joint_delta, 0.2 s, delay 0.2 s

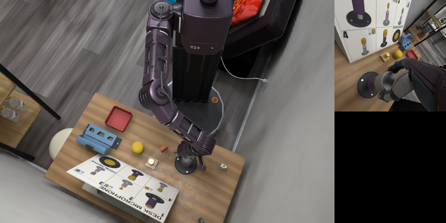R joints 90 4 -124 72 -86 80 -17, 508 -29 947, 2 22 -97, -10 -97 -23, 51, tips 13 7 105, 20 71 106, 6 71 105, -8 34 55, -18 33 49. Torso joints 785. Base. Camera 751 -81 2092, -36 -4 -93, -7 100 -2

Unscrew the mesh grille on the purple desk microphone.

R488468460342767504831501t500499500i500500500m500500500r500500500l500500500 T501 B500500500
